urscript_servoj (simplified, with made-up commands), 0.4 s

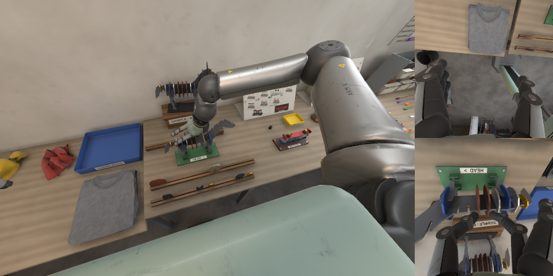R joints 98 31 -107 113 -64 -16 74, 538 -75 220, 32 15 -94, -10 99 13, 18, tips 0 -19 145, 23 97 134, 0 17 147, -23 99 133. L joints 14 135 -4 125 -72 43 -146, 340 446 460, 0 0 -100, 0 -100 0, 126, tips 0 76 145, 23 -74 147, 0 -74 147, -23 -74 147. Torso joints 885. Base. Head -16 53. Camera 126 -19 753, 57 -17 -80, -28 -96 0
right: servoj([1.7046, 0.5476, -1.8603, 1.9723, -1.1120, -0.2742, 1.2998])
right: rq_move(219)
right: set_thumb([0.000, -0.019, 0.145])
right: set_index([0.023, 0.097, 0.134])
right: set_middle([0.000, 0.017, 0.147])
right: set_ring([-0.023, 0.099, 0.133])
left: servoj([0.2508, 2.3568, -0.0741, 2.1756, -1.2553, 0.7426, -2.5470])
left: rq_move(0)
left: set_thumb([0.000, 0.076, 0.145])
left: set_index([0.023, -0.074, 0.147])
left: set_middle([0.000, -0.074, 0.147])
left: set_ring([-0.023, -0.074, 0.147])
set_torso([0.885])
set_base([0.000, 0.000, 0.0000])
set_head([-0.2814, 0.9307])

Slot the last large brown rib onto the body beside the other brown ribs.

right: servoj([1.6974, 0.4385, -1.8786, 1.9466, -1.0162, -0.1659, 0.9286])
right: rq_move(218)
right: set_index([0.023, 0.102, 0.130])
right: set_ring([-0.023, 0.103, 0.130])
left: servoj([0.2506, 2.3686, -0.0669, 2.1648, -1.2608, 0.7592, -2.5562])
set_torso([0.879])
set_base([0.000, 0.000, -0.0003])
set_head([-0.2788, 0.9303])
